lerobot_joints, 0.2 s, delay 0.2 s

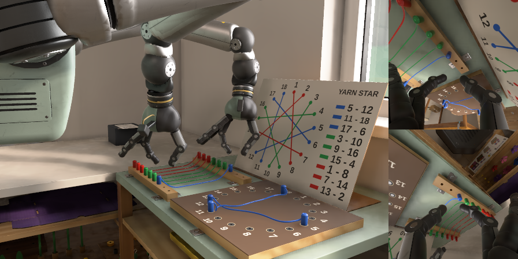R joints 106 4 -101 123 -64 -4 69, 347 101 93, 11 24 -96, -77 63 7, 25, tips 0 -22 145, 23 102 129, 0 20 146, -23 103 129. L joints 108 23 -119 79 -69 36 -67, 570 133 93, -21 -18 -96, 83 -55 -7, 24, tips 0 22 145, 23 -103 129, 0 -20 147, -23 -103 129. Torso joints 666. Base. Camera 99 -721 313, 37 91 -17, 93 -37 0
{"right_j1.pos": 105.8, "right_j2.pos": 3.9, "right_j3.pos": -100.7, "right_j4.pos": 123.1, "right_j5.pos": -64.3, "right_j6.pos": -4.4, "right_j7.pos": 69.1, "right_grip.pos": 20, "right_thumb_x.pos": 0.0, "right_thumb_y.pos": -22.1, "right_thumb_z.pos": 145.0, "right_index_x.pos": 23.0, "right_index_y.pos": 102.4, "right_index_z.pos": 129.0, "right_middle_x.pos": 0.0, "right_middle_y.pos": 20.3, "right_middle_z.pos": 146.3, "right_ring_x.pos": -23.0, "right_ring_y.pos": 102.6, "right_ring_z.pos": 128.8, "left_j1.pos": 107.6, "left_j2.pos": 22.9, "left_j3.pos": -119.2, "left_j4.pos": 79.1, "left_j5.pos": -68.8, "left_j6.pos": 35.7, "left_j7.pos": -66.7, "left_grip.pos": 19, "left_thumb_x.pos": 0.0, "left_thumb_y.pos": 21.7, "left_thumb_z.pos": 144.9, "left_index_x.pos": 23.0, "left_index_y.pos": -102.8, "left_index_z.pos": 129.1, "left_middle_x.pos": 0.0, "left_middle_y.pos": -20.4, "left_middle_z.pos": 146.6, "left_ring_x.pos": -23.0, "left_ring_y.pos": -103.0, "left_ring_z.pos": 128.9, "t1.pos": 665.7, "forward.pos": 0.0, "left.pos": 0.0, "turn_left.pos": 0.0}

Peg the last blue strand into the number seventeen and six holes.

{"right_j1.pos": 103.1, "right_j2.pos": -1.3, "right_j3.pos": -103.3, "right_j4.pos": 118.5, "right_j5.pos": -61.9, "right_j6.pos": -7.3, "right_j7.pos": 65.9, "right_grip.pos": 20, "right_thumb_x.pos": 0.0, "right_thumb_y.pos": -22.3, "right_thumb_z.pos": 145.1, "right_index_x.pos": 23.0, "right_index_y.pos": 102.1, "right_index_z.pos": 129.2, "right_middle_x.pos": 0.0, "right_middle_y.pos": 21.0, "right_middle_z.pos": 146.7, "right_ring_x.pos": -23.0, "right_ring_y.pos": 102.2, "right_ring_z.pos": 128.9, "left_j1.pos": 105.8, "left_j2.pos": 26.2, "left_j3.pos": -120.8, "left_j4.pos": 80.4, "left_j5.pos": -67.2, "left_j6.pos": 33.3, "left_j7.pos": -68.1, "left_grip.pos": 19, "left_thumb_x.pos": 0.0, "left_thumb_y.pos": 21.4, "left_thumb_z.pos": 144.9, "left_index_x.pos": 23.0, "left_index_y.pos": -102.0, "left_index_z.pos": 129.6, "left_middle_x.pos": 0.0, "left_middle_y.pos": -20.7, "left_middle_z.pos": 147.1, "left_ring_x.pos": -23.0, "left_ring_y.pos": -103.0, "left_ring_z.pos": 129.1, "t1.pos": 664.5, "forward.pos": 0.1, "left.pos": 0.0, "turn_left.pos": 0.0}
